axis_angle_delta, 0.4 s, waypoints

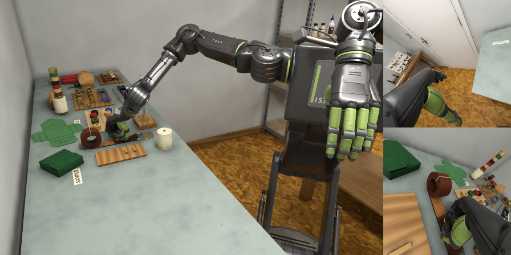R 141 -741 868, -1 0 -100, -11 -99 0, 6, tips 17 31 106, 18 61 108, 7 43 74, -10 40 66, -21 39 60. L 420 -64 1150, 0 0 -100, -100 0 0, 96, tips 15 12 123, 21 -106 124, 4 -106 125, -13 -107 122, -28 -104 102. Base. Camera 941 -174 1400, -85 -28 -45, -32 95 1

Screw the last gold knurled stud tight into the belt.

right position: 0.0 0.2 -0.2; rotation: -0.01 0.01 -1.00 44.3; gripper: 0.4; thumb: 0.1 0.2 -0.1; index: 0.0 -0.2 -0.1; middle: 0.0 0.0 -0.3; ring: 0.0 0.1 -0.2; little: 0.1 0.0 -0.2
left position: 0.1 -0.1 0.0; rotation: 0.88 0.47 0.00 0.1
base: 0.0 0.0 0.0
